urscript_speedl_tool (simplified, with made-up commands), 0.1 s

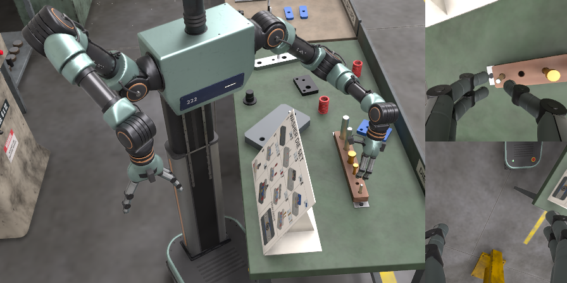R -230 998 825, 0 100 0, 87 0 48, 126, tips 0 -75 146, 12 74 147, -12 74 147. L 421 1310 1146, -21 95 -22, 20 26 94, 19, tips 0 19 146, 12 -18 146, -12 -17 146. Base. Camera 2358, -5 70 71, 100 7 0

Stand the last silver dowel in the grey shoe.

right: speedl(in_tool([-0.004, -0.004, 0.002, 0.00, 0.00, 0.00]), a=5)
right: rq_move(0)
right: set_thumb([0.000, 0.000, 0.000])
right: set_index([0.000, 0.000, 0.000])
right: set_middle([0.000, 0.000, 0.000])
left: speedl(in_tool([-0.038, -0.006, 0.079, -0.45, -0.17, 0.41]), a=5)
left: rq_move(216)
left: set_thumb([0.000, 0.000, 0.000])
left: set_index([0.000, 0.000, 0.000])
left: set_middle([0.000, 0.000, 0.000])
set_base([0.000, 0.000, 0.00])
